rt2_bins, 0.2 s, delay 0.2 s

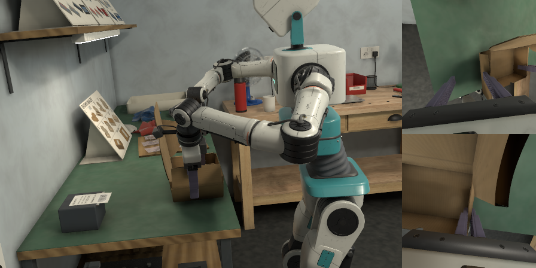R 432 -66 46, 0 0 -100, 17 -99 0, 9. L 414 301 106, 8 -41 -91, 18 -89 42, 85. Base. Camera 220 1477 568, 13 -96 -26, -99 -11 -8

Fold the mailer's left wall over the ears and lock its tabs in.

0 128 128 128 128 128 128 255 131 110 130 126 128 128 86 128 128 128
